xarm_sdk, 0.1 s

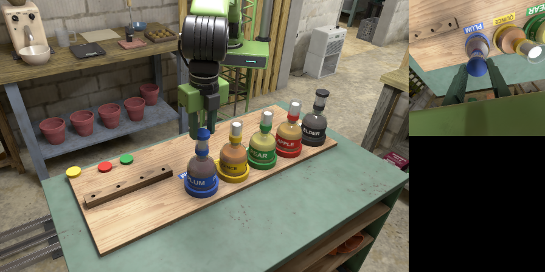R 1098 29 190, 1 -1 -100, -66 75 -1, 40. Base. Camera 1735 123 638, -81 -11 -58, -15 99 2
arm.set_servo_cartesian([1098.3, 28.8, 189.9, -179.2, -0.1, -138.4])
arm.set_gripper_position(325)
base.move(0.0, 0.0, 0.0)

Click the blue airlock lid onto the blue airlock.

arm.set_servo_cartesian([1098.3, 28.9, 172.9, -179.3, -0.2, -138.3])
arm.set_gripper_position(6)
base.move(0.1, -0.1, 0.0)
